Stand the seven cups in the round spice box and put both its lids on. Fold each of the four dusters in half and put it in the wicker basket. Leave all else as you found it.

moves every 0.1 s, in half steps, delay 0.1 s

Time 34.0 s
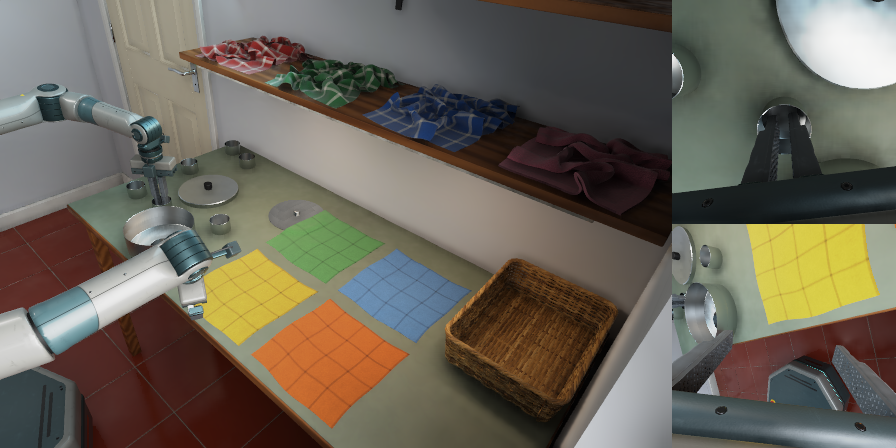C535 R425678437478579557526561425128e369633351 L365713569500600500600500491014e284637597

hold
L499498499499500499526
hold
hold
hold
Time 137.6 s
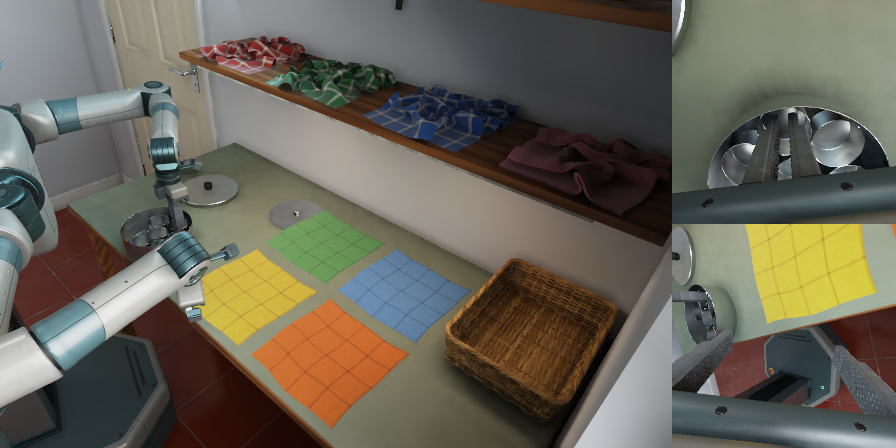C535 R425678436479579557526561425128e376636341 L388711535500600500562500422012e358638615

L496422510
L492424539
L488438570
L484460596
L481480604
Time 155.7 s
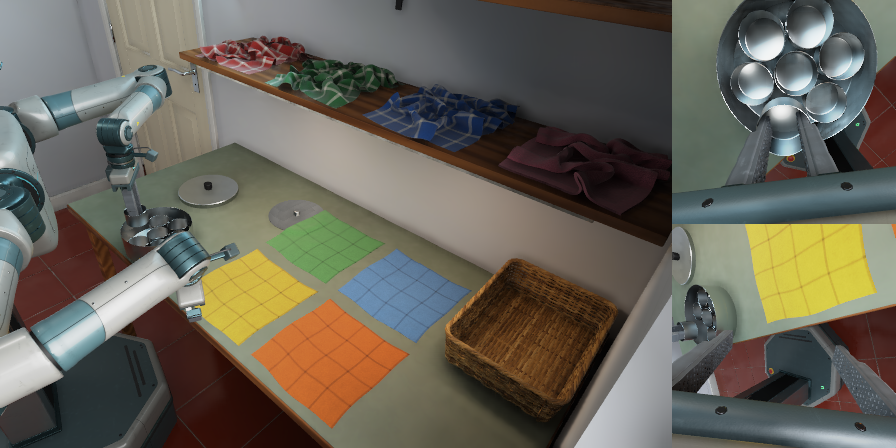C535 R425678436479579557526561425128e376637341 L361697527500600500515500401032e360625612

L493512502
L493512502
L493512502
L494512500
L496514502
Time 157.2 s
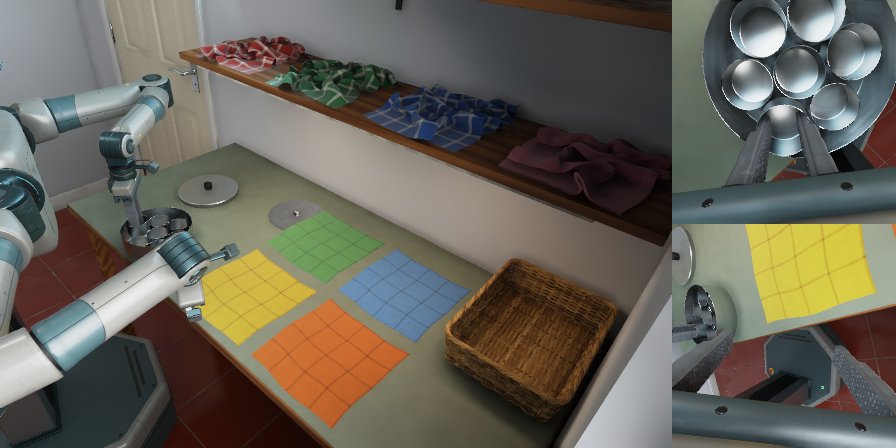C535 R425678436479579557526561425128e376637341 L360706528500600500515500401032e360632612

L497514500
L497514500
L497514500
L499512501
L499512501
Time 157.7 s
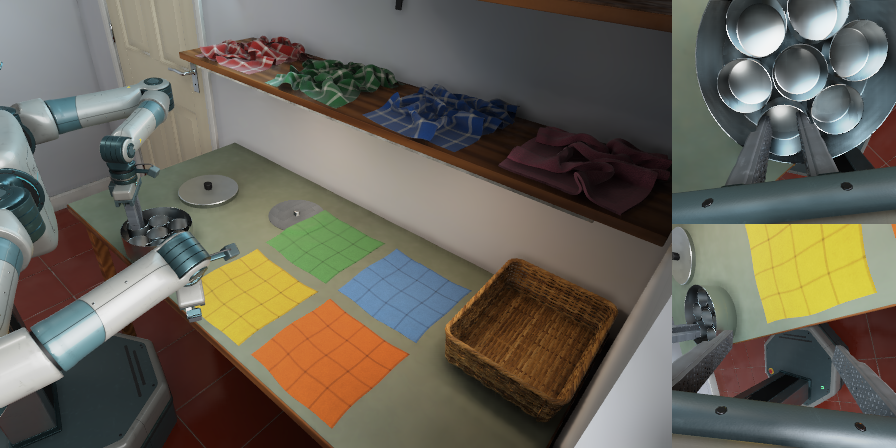C535 R425678436479579557526561425128e376637341 L360709528500600500515500401032e360635612

L499512501
L497512500
L497512500
L497512500
hold
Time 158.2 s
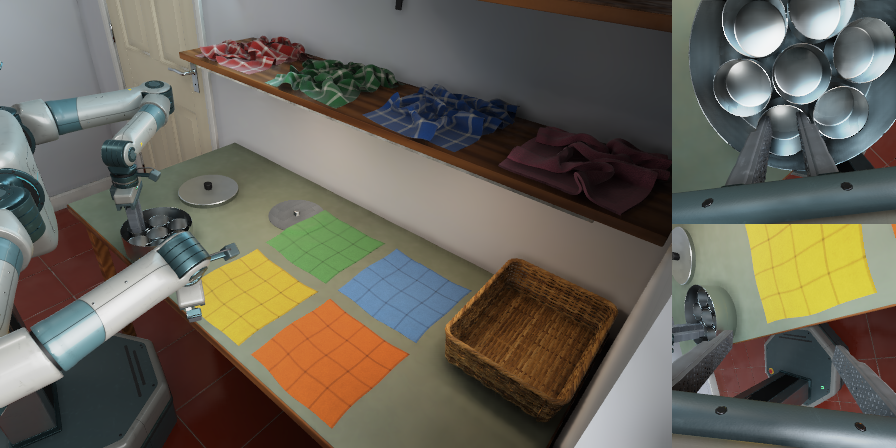C535 R425678436479579557526561425128e376637341 L360712528500600500515500401032e360637612

hold
hold
hold
L497498500500500500496
hold
hold
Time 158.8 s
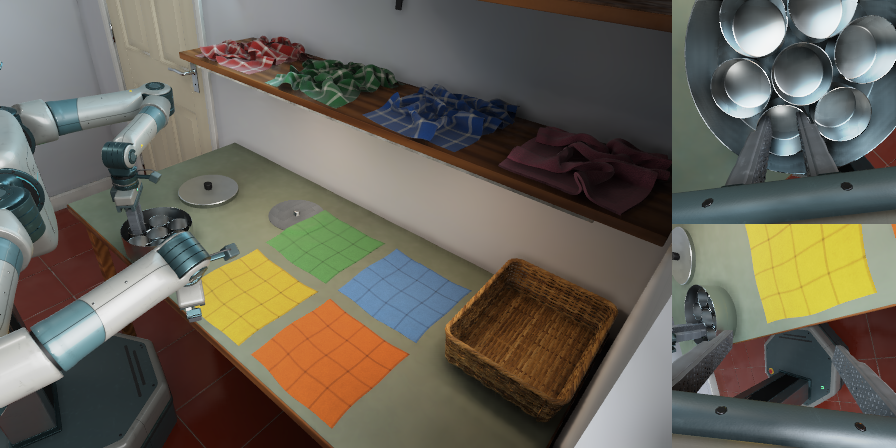C535 R425678436479579557526561425128e376637341 L360713528500600500515500401032e360638612

L499498501500500500496
hold
L499500501500500500496
hold
L497500500500500500496
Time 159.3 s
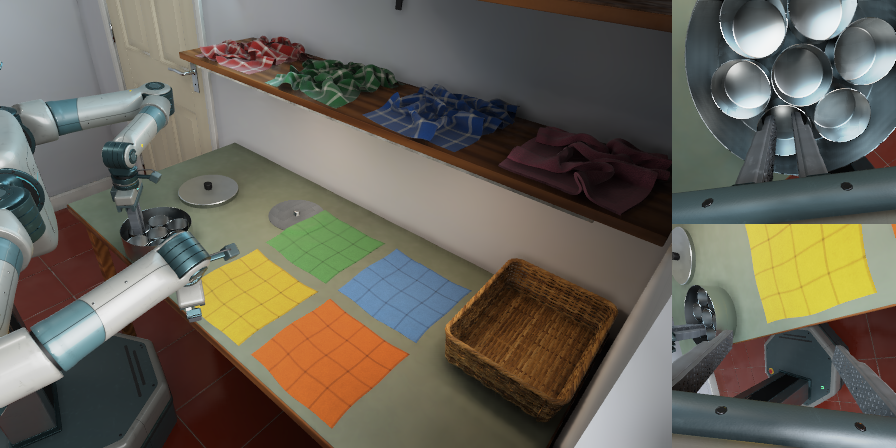C535 R425678436479579557526561425128e376637341 L360713528500600500515500401020e360638612

L497498500
L497498500500500500496
hold
hold
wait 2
R505500515497502500500 L497484500
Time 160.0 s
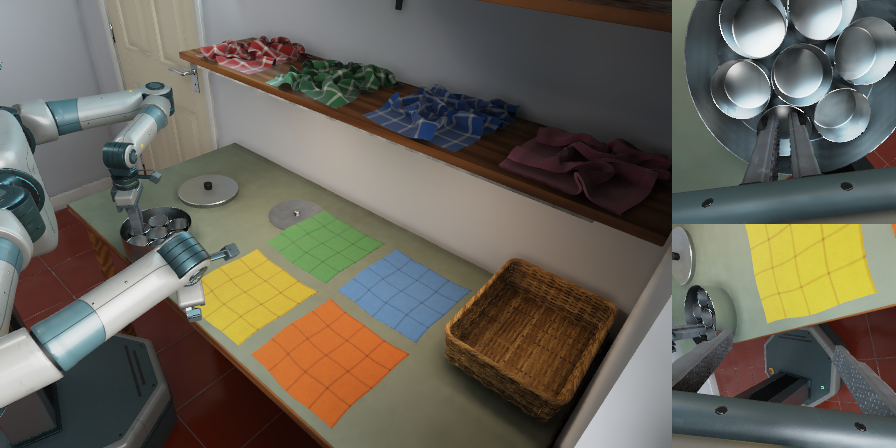C535 R425678436479579557526561425128e376637341 L360713528500600500515500401012e360638612

R515504535493504499493 L497468500
R527512560487508499500 L499450501
R537516579483510498493 L499440501
R541518591481512497500 L500438506
R542518594481512497496 L501442511
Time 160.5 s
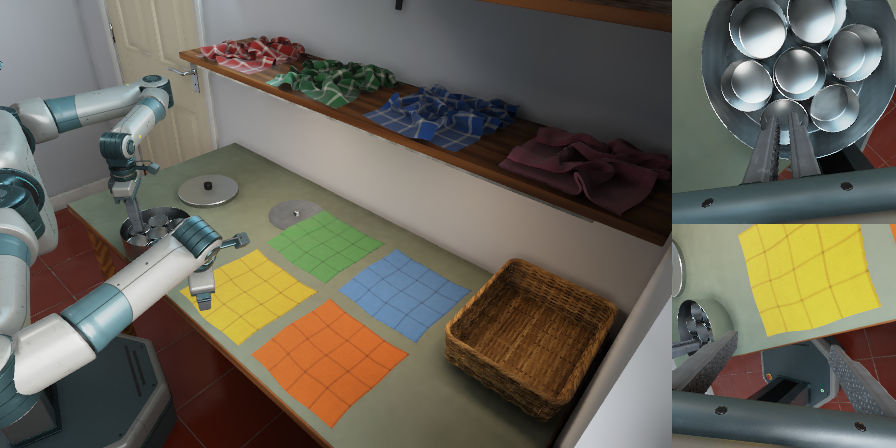C535 R430680446481584552522555419116e386636346 L360705528500600500515500401012e360633612

R540518596480512498500 L509450529
R540518596480512498495 L518456546
R539520597479512497500e607494591 L523468561500498500500
R537520596480512495495 L525480565500496500506
R536520594480512495500 L526490564500494500500
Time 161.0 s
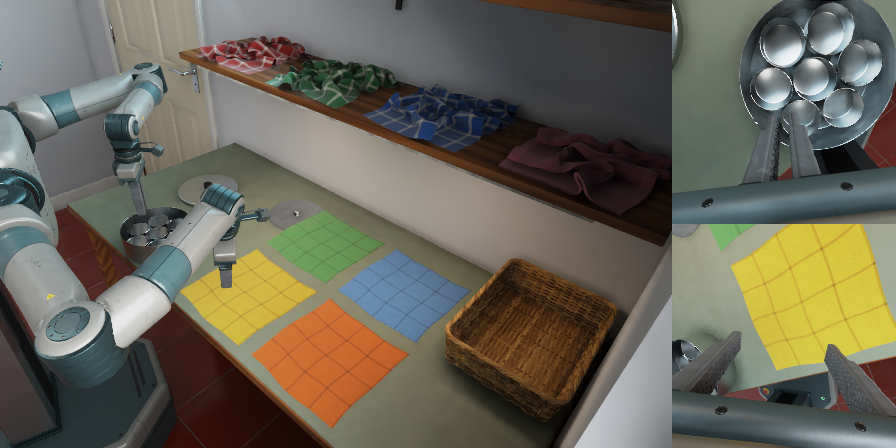C535 R439685466486591540515541410102e409636362 L364695536500600500516500401012e354625619

R536520594481512497495 L524498562500490500509
R536520594481514497500 L526500561501488499500
R536520594481516497494 L527502562501488499504
R533522595480518495500e571490624 L529502564501488499500
R532522596480520495494 L529502564500488500504
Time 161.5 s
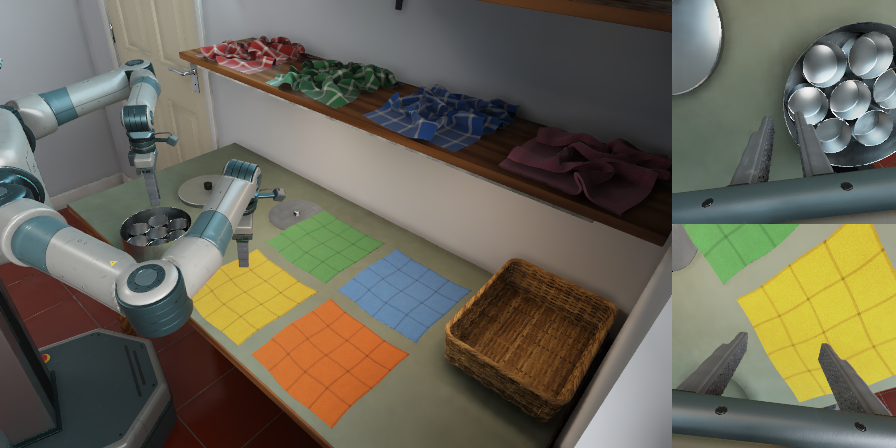C535 R447690486491596527507528404091e428635385 L370695549500600500523500403027e343626629

R532524596480522495500 L527502565500488500500
R530524598480522495494 L527502565500488500505
R529524596480522495500 L529502564501488499500
R528524595480522495494 L530502565501488499504
R529522596480524495500 L529502564501490499500
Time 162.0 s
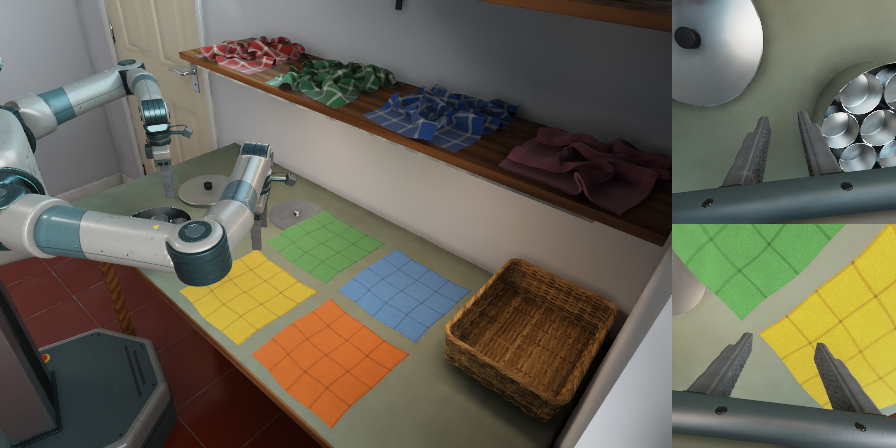C535 R455695507496599512491512401073e441633412 L377696563500600500531500405040e334628635

R529520596483522495494 L529504564501490499503
R530518598486520495500 L530504562501488499500
R530514598490518496496 L531504561500488500503
R533514597493516496500 L531504561500488500500e478502512
R535512599497514497496 L531506561500488500504
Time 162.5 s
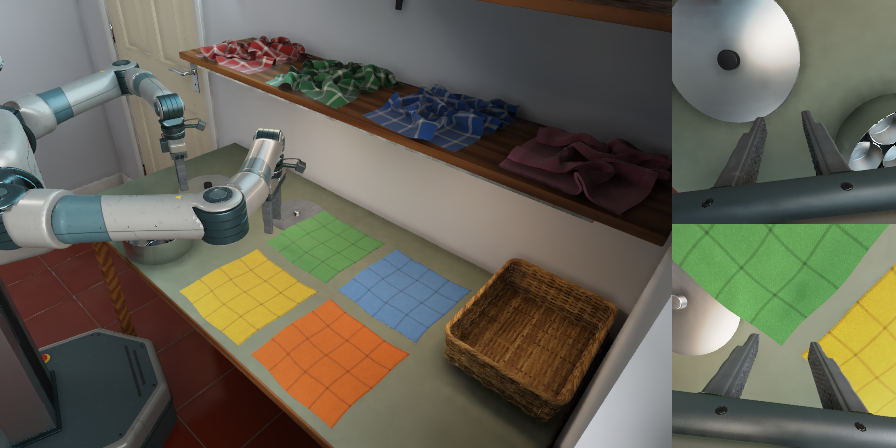C535 R461700528499600501476500403063e445633441 L384697577500600500539500408046e327629639

R535510599500514497500 L531508561501488499500
R535510599501514499495 L531508561501488499503
R536510600501512499500 L531510561501488499500
R538508599501512499497 L531510558501490499500
R536506592501510499500 L530510554501490499500
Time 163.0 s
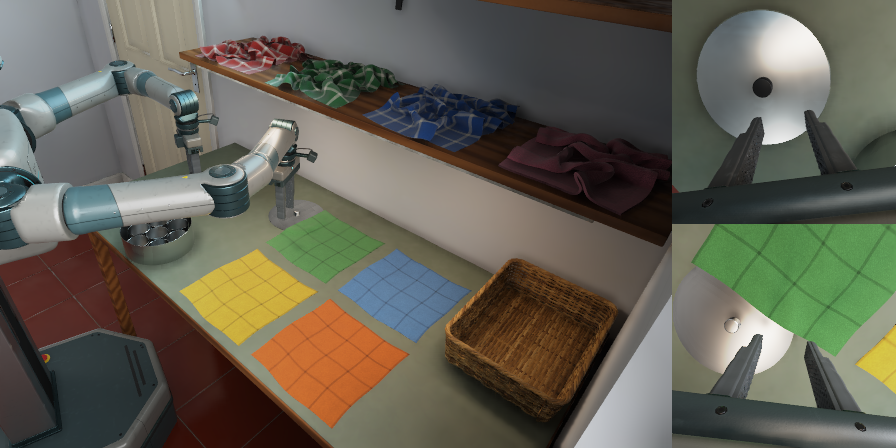C535 R469703550499600499467499406051e442634467 L391699590500600500547500412053e323630641

R532504580501510499500 L525508547501492499503
R524502562503508497500 L520506537501492499500
R518500546503506497500 L514502526
R510498525 L509500514500496500500
R505498510
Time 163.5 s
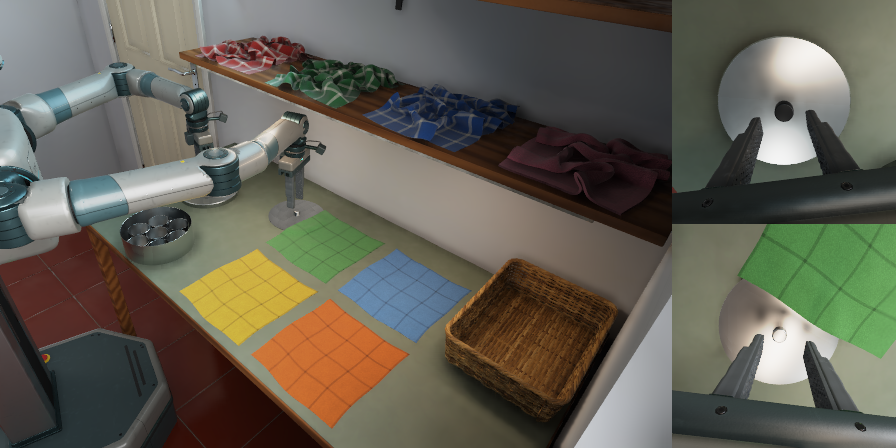C535 R475704565500600500460499408051e433635490 L396701599500600500552500415056e322632642

hold
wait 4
R498498496
L498498496
hold
R498498496
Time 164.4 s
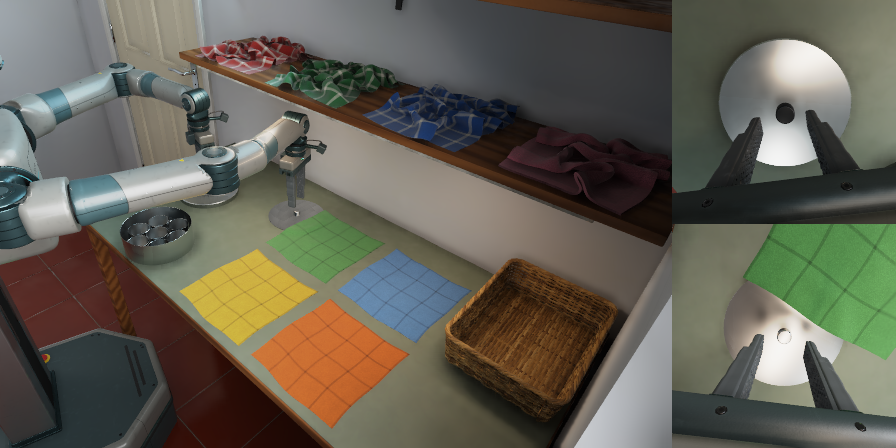C535 R476704566500600500460500408051e432635492 L396701599500600500553500415056e322632642

hold
L500498497
hold
R497498497500500500497
R498502496
R498508496
R498518496500500500497
R500524497500500500494
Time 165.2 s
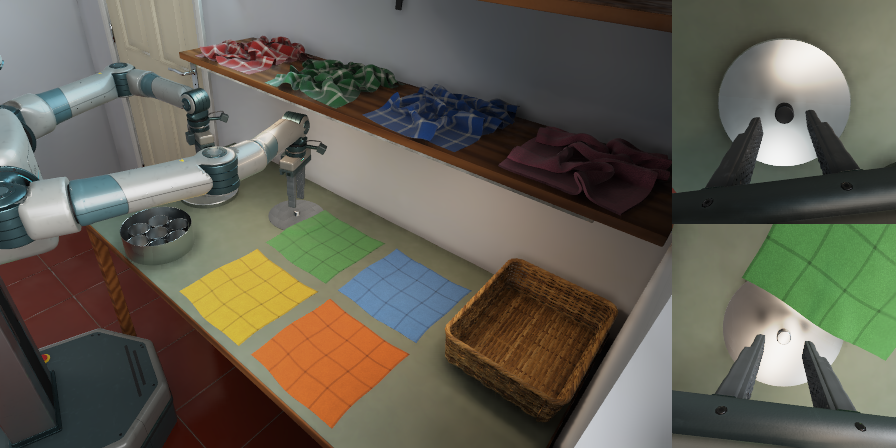C535 R476704566500600500460500408048e432636492 L396701599500600500553500415056e323632642

R500530497
R500530497
R498530496
R498528496
R497526497
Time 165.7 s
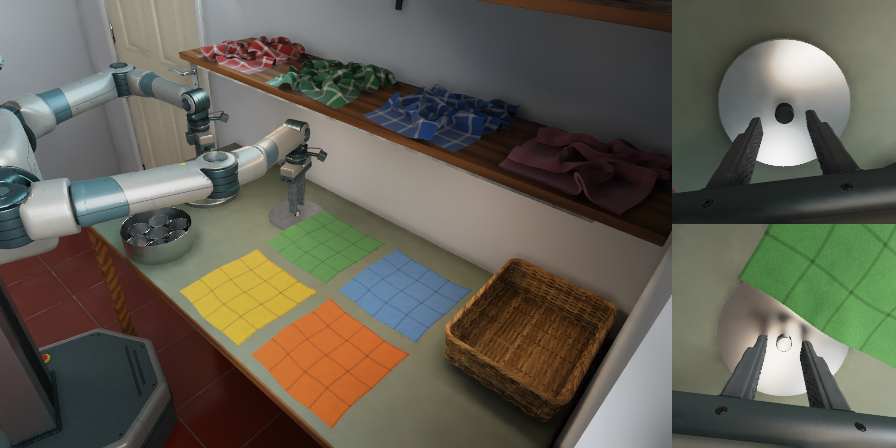C535 R476711566500600500460500408042e432639492 L396701599500600500553500415056e323632642

R497524497500500500497
R497518497500500500497
R498514496
hold
hold
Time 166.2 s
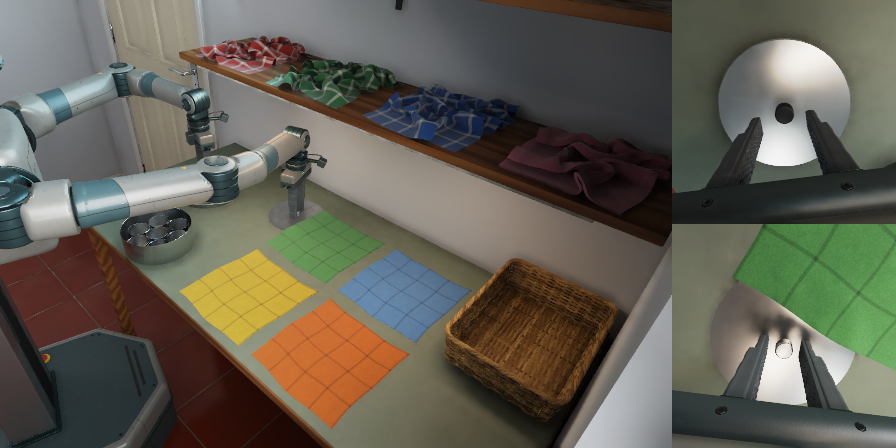C535 R476716566500600499460499408039e432642493 L396701599500600500553500415056e323632642

hold
hold
R497498497500500500493
hold
R497498497500500500493
hold
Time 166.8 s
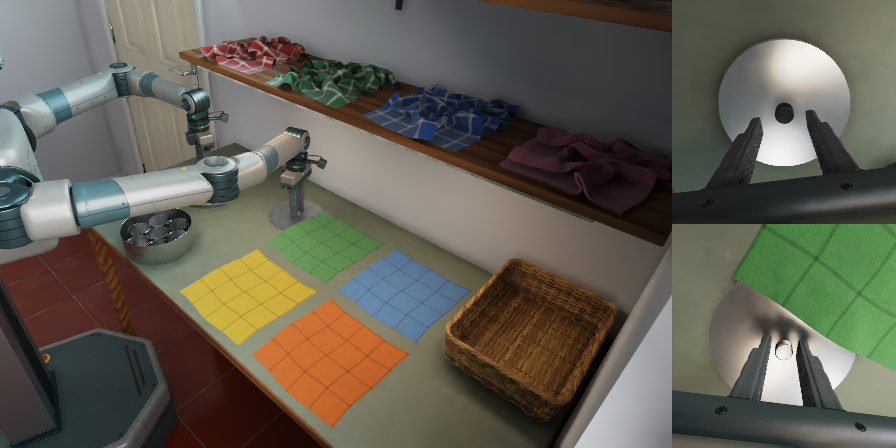C535 R476716566500600499460499408032e431642493 L396701599500600500553500415056e323632642

R497498497501500499493
hold
R500498497501500501493
R500498497
hold
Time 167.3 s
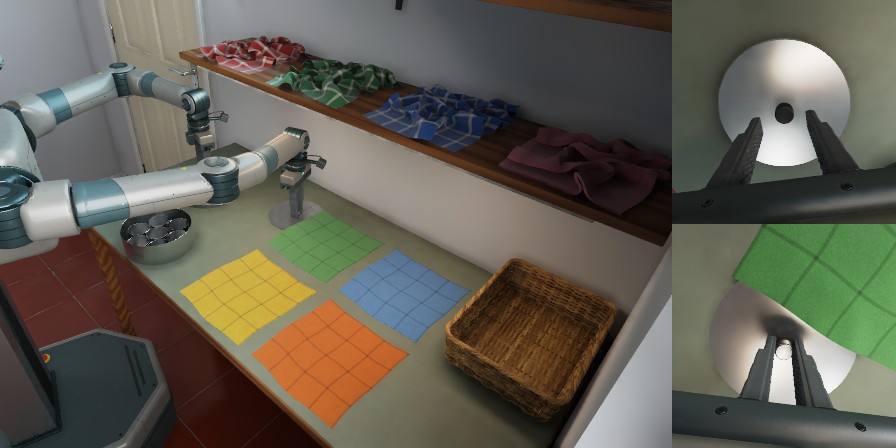C535 R476716566500600500460500408021e432642493 L396701599500600500553500415056e323632642

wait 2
R492496500
R486496504
R478496510
R472496513
R470494516
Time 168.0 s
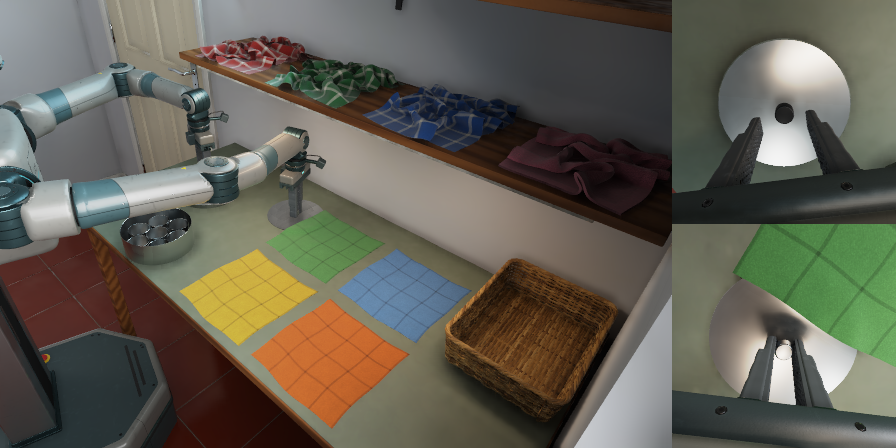C535 R475716567499600500460500408021e431642493 L396701599500600500553500415056e323632642

R468494517
R468494517
R467496516
R467496516
R467496516
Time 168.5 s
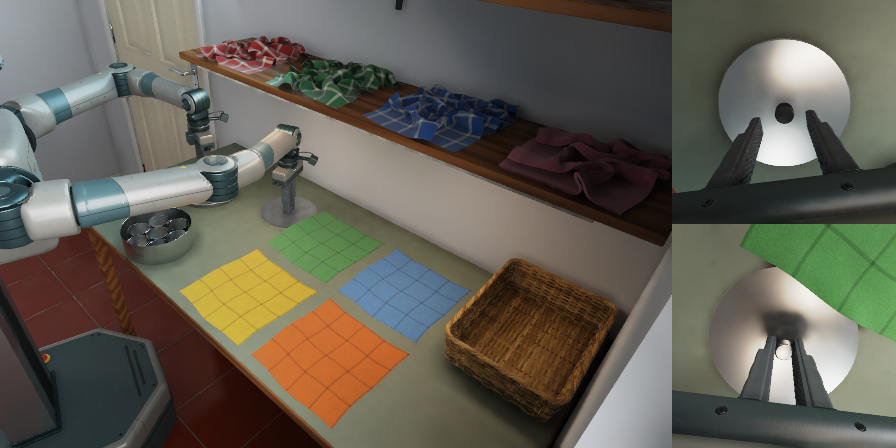C535 R468716571500600500460500408021e431642494 L396701599500600500553500415056e323632642

R468496517
R468496517
R471496514
R474496511
R479496508
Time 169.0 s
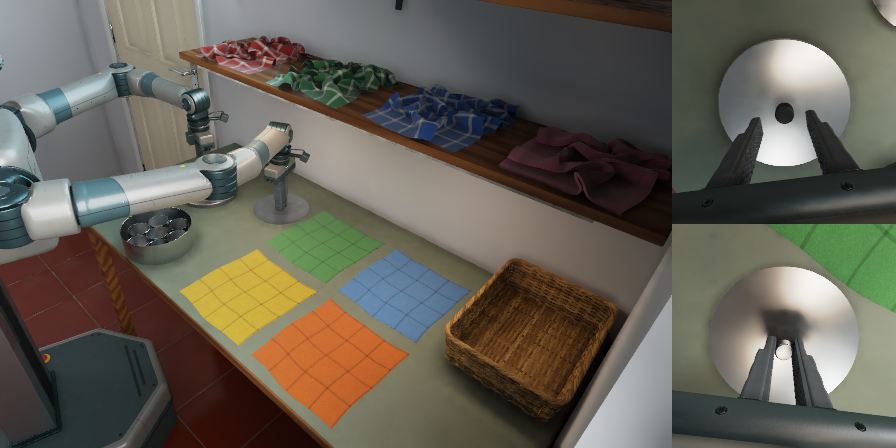C535 R462716575499600500460500408021e430642496 L396701599500600500553500415056e323632642

R485496505
R490496502
hold
hold
hold
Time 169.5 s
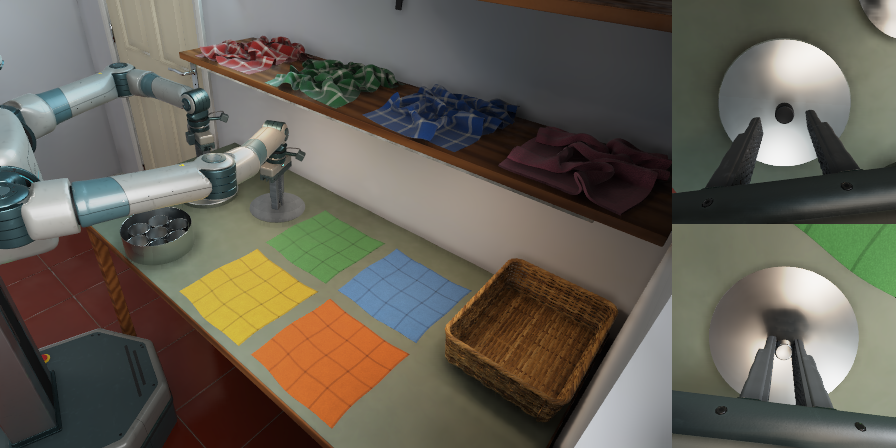C535 R459716577499600500460500408021e430642496 L396701599500600500553500415056e323632642

R489488488
R478478477
R463464461
R452454449500500500500
R443450441
R439450439
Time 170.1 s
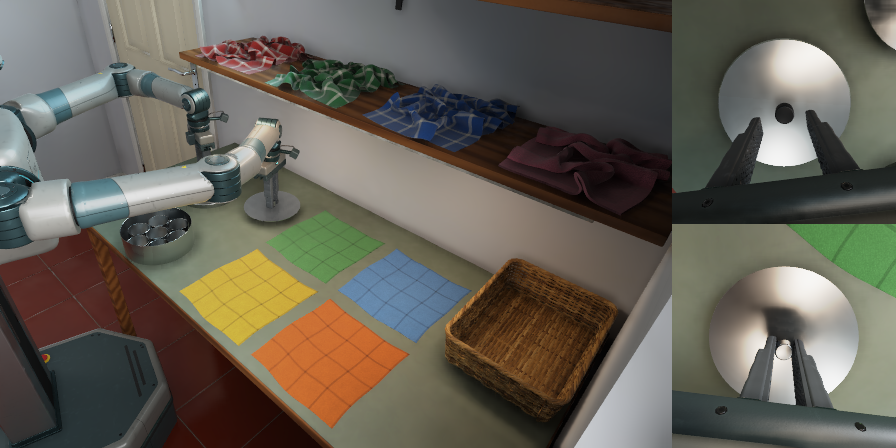C535 R454711572500600500460500408021e434639488 L396701599500600500553500415056e323632642

R435452438e524468438
R435454438
R433456437
R430458437
R429460438
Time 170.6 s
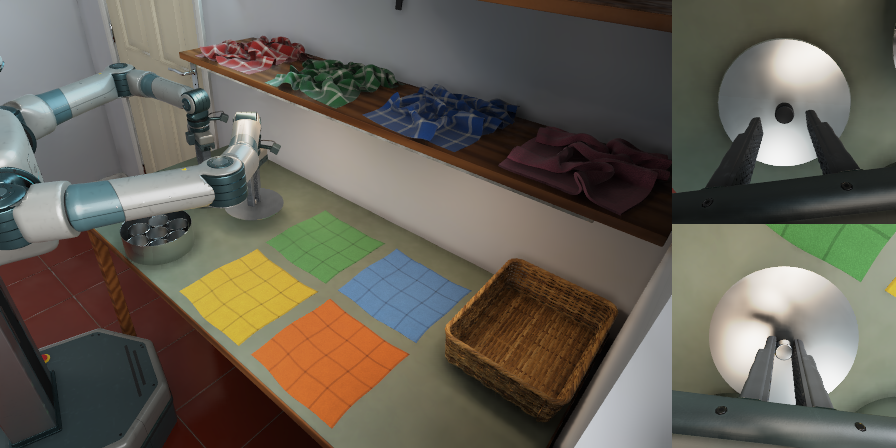C535 R441701559501600500460500408021e440632473 L396701599500600500553500415056e322633642

R426466439
R425476440
R425484443
R424490444
R421494447
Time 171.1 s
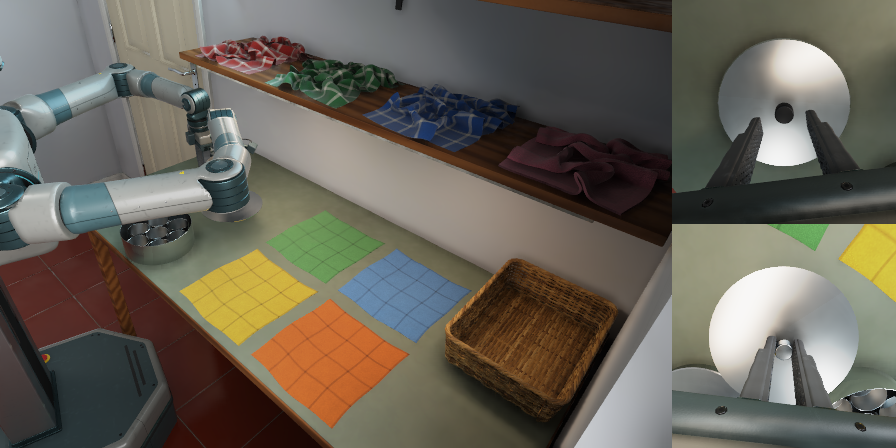C535 R427696548500600500460500408021e442628463 L396701599500600500553500415056e323633642

R420498449
R417498452
R414498455
R413498456
R410498459e499492507
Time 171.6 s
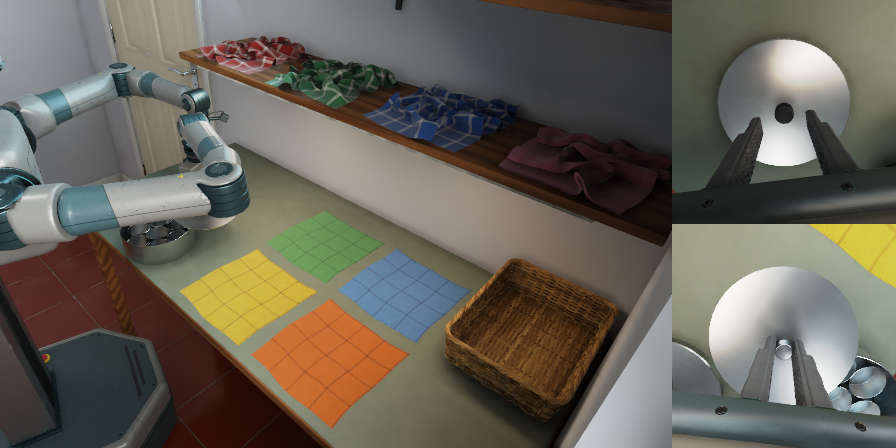C535 R408695536500600500460500408021e443628458 L396701599500600500553500415056e323633642

R409498461
R406498464
R406498464
R412498469
R421498474
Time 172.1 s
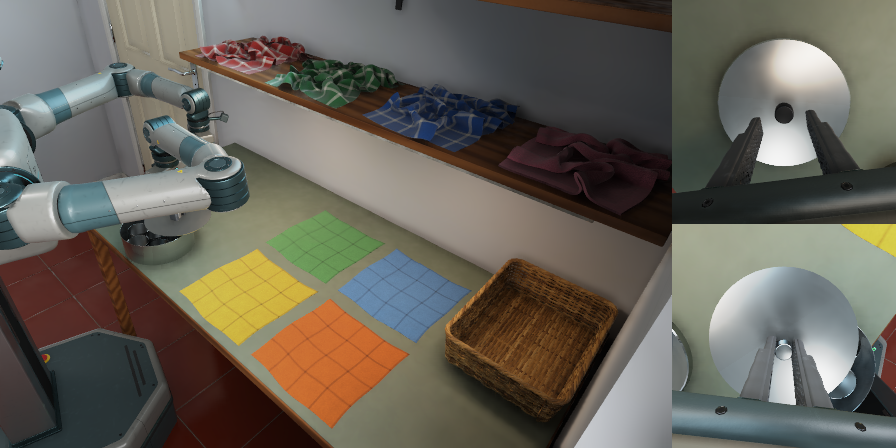C535 R391695528500600500460500408021e442626462 L396701599500600500553500415056e323632642

R437498481
R452498484
R473498489
R487498494
hold
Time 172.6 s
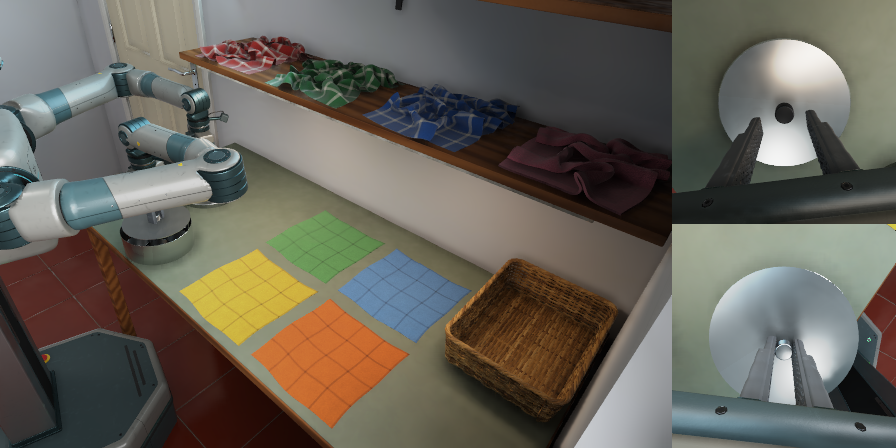C535 R376695524500600500460500408021e441625469 L396701599500600500553500415056e323632642

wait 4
R499500499
R497504500
R497508500
R497510500
R497512500
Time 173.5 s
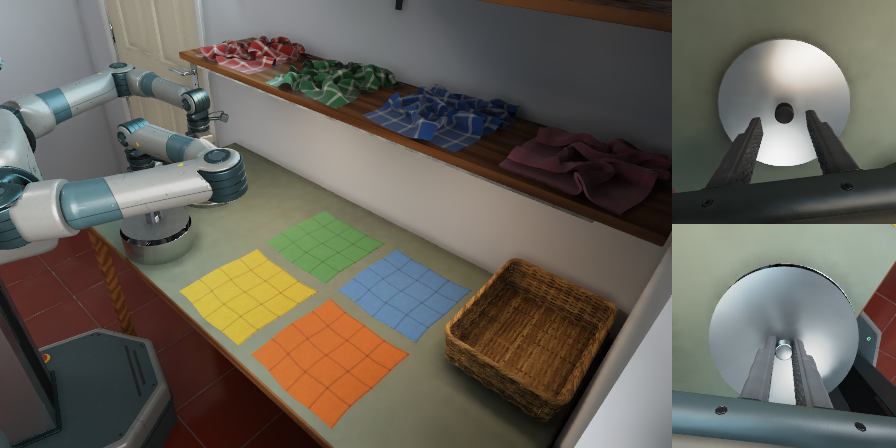C535 R376696524500600500460500408021e440626470 L396701599500600500553500415056e323632642

R496512499e501504499
R497512497e500506500
R499512499
R500512497
R500514497
